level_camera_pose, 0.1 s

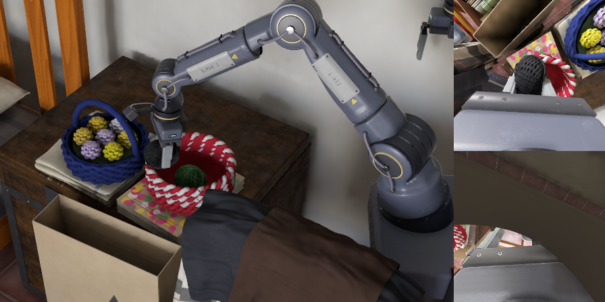R 574 1025 1538, 0 100 0, 100 0 -9, 110. L -101 1196 1331, -7 100 -3, -30 0 95, 41. Camera 2038, 3 66 75, 100 -4 0
R643756634500600500600500491110 L475799583493600497470500595041

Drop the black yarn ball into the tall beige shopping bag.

L466803571493600496456500590041
